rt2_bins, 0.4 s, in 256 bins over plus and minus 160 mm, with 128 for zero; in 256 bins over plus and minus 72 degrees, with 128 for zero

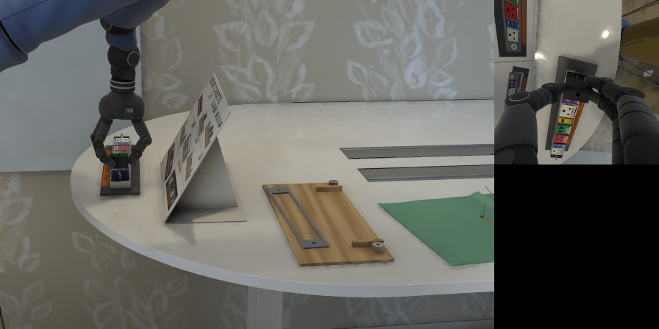R 498 43 1140, -5 7 -100, -99 12 6, 36, tips 0 -31 176, 15 25 177, -15 31 178. Base. Camera 26 -1664 1728, 41 85 -32, 90 -43 2

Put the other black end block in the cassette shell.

0 128 128 127 128 128 128 220 128 129 128 128 128 129 128 127 127 128 128 128
